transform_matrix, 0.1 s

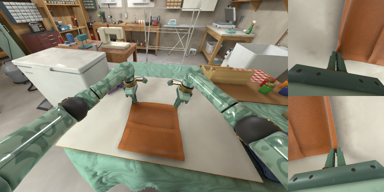R 621 -127 853, -3 16 -99, 100 1 -2, 8. L 625 133 851, -4 -15 -99, -100 0 4, 5. Base. Head 8 42. Camera 183 12 1299, 74 10 -67, 14 -99 0
right matrix: -0.004 1.000 -0.026 0.621 0.987 0.009 0.160 -0.127 0.160 -0.025 -0.987 0.853; gripper: 0.008
left matrix: 0.003 -0.999 -0.038 0.625 -0.988 0.003 -0.152 0.133 0.152 0.038 -0.988 0.851; gripper: 0.005
base: 0.000 0.000 0.000
head: 0.140 0.732

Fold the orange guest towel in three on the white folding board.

right matrix: -0.005 1.000 -0.015 0.613 0.987 0.008 0.163 -0.127 0.163 -0.014 -0.987 0.866; gripper: 0.005
left matrix: 0.001 -1.000 -0.021 0.617 -0.989 0.002 -0.150 0.133 0.150 0.021 -0.988 0.864; gripper: 0.007
head: 0.139 0.731
